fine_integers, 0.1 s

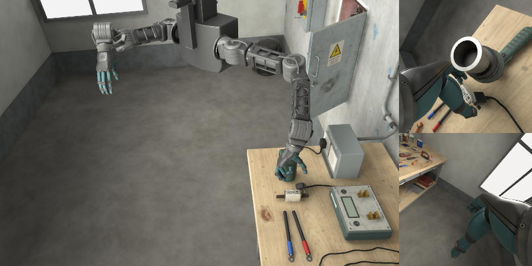R 630 77 426, 0 7 -100, 75 66 5, 96, tips 15 -12 123, 21 106 124, 4 106 125, -13 107 122. L 308 797 103, -13 47 -87, -55 70 45, 76, tips 15 -1 124, 24 -92 125, 6 -92 125, -9 -41 66. Camera 1171 1260 1135, -49 -59 -64, -71 69 -9
63014,7699,42560,-12737,-28433,-951,9600,1494,-1203,12307,2111,10564,12424,395,10632,12533,-1255,10667,12163,30841,79672,10278,-9213,28735,7814,7620,1509,-115,12397,2366,-9241,12539,643,-9228,12502,-949,-4054,6584

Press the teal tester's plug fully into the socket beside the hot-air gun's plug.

63006,7727,42557,-12742,-28427,-958,9600,1492,-1200,12307,2112,10562,12425,393,10631,12533,-1256,10666,12164,30838,79672,9477,-9181,28769,7816,7582,1517,-141,12400,2323,-9292,12521,645,-9210,12500,-947,-4054,6594
